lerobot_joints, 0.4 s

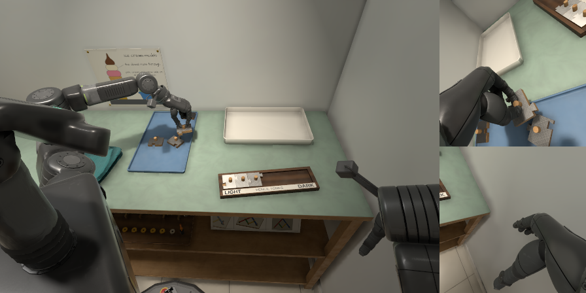R joints 92 48 -58 102 -116 95 -134, 543 -232 236, 0 0 -100, 100 0 0, 96, tips 15 -12 123, 21 106 124, 4 106 125, -13 107 122, -28 104 102. L joints 63 95 -59 101 106 -53 -22, 427 483 102, 1 0 -100, -91 41 -1, 3, tips 15 -33 125, 16 -56 126, 7 -44 66, -10 -41 59, -22 -40 54. Torso joints 233. Base. Camera 165 -251 693, 37 63 -69, 85 -53 -3
{"right_j1.pos": 91.9, "right_j2.pos": 47.6, "right_j3.pos": -58.3, "right_j4.pos": 102.4, "right_j5.pos": -115.6, "right_j6.pos": 95.0, "right_j7.pos": -133.9, "right_grip.pos": 100, "right_thumb_x.pos": 14.9, "right_thumb_y.pos": -12.0, "right_thumb_z.pos": 123.1, "right_index_x.pos": 21.1, "right_index_y.pos": 105.6, "right_index_z.pos": 124.2, "right_middle_x.pos": 3.9, "right_middle_y.pos": 106.3, "right_middle_z.pos": 125.3, "right_ring_x.pos": -12.5, "right_ring_y.pos": 106.7, "right_ring_z.pos": 121.6, "right_little_x.pos": -28.2, "right_little_y.pos": 104.3, "right_little_z.pos": 102.2, "left_j1.pos": 63.4, "left_j2.pos": 95.2, "left_j3.pos": -59.0, "left_j4.pos": 100.7, "left_j5.pos": 105.9, "left_j6.pos": -53.0, "left_j7.pos": -22.5, "left_grip.pos": 3, "left_thumb_x.pos": 14.9, "left_thumb_y.pos": -32.6, "left_thumb_z.pos": 124.7, "left_index_x.pos": 16.0, "left_index_y.pos": -56.0, "left_index_z.pos": 125.9, "left_middle_x.pos": 6.6, "left_middle_y.pos": -44.5, "left_middle_z.pos": 66.0, "left_ring_x.pos": -9.7, "left_ring_y.pos": -41.1, "left_ring_z.pos": 58.8, "left_little_x.pos": -21.5, "left_little_y.pos": -40.4, "left_little_z.pos": 53.5, "t1.pos": 233.1, "forward.pos": 0.0, "left.pos": 0.0, "turn_left.pos": 0.0}

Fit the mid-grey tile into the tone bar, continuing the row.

{"right_j1.pos": 91.8, "right_j2.pos": 47.6, "right_j3.pos": -58.3, "right_j4.pos": 102.4, "right_j5.pos": -115.7, "right_j6.pos": 94.8, "right_j7.pos": -133.8, "right_grip.pos": 100, "right_thumb_x.pos": 14.9, "right_thumb_y.pos": -12.0, "right_thumb_z.pos": 123.1, "right_index_x.pos": 21.1, "right_index_y.pos": 105.6, "right_index_z.pos": 124.3, "right_middle_x.pos": 3.9, "right_middle_y.pos": 106.3, "right_middle_z.pos": 125.3, "right_ring_x.pos": -12.6, "right_ring_y.pos": 106.7, "right_ring_z.pos": 121.6, "right_little_x.pos": -28.2, "right_little_y.pos": 104.3, "right_little_z.pos": 102.2, "left_j1.pos": 70.7, "left_j2.pos": 79.8, "left_j3.pos": -61.2, "left_j4.pos": 117.1, "left_j5.pos": 63.2, "left_j6.pos": -65.9, "left_j7.pos": 42.3, "left_grip.pos": 0, "left_thumb_x.pos": 15.7, "left_thumb_y.pos": -39.8, "left_thumb_z.pos": 122.9, "left_index_x.pos": 17.3, "left_index_y.pos": -48.7, "left_index_z.pos": 123.6, "left_middle_x.pos": 6.6, "left_middle_y.pos": -44.4, "left_middle_z.pos": 65.8, "left_ring_x.pos": -9.8, "left_ring_y.pos": -41.2, "left_ring_z.pos": 58.6, "left_little_x.pos": -21.2, "left_little_y.pos": -39.9, "left_little_z.pos": 53.9, "t1.pos": 233.9, "forward.pos": -0.1, "left.pos": 0.2, "turn_left.pos": 0.0}
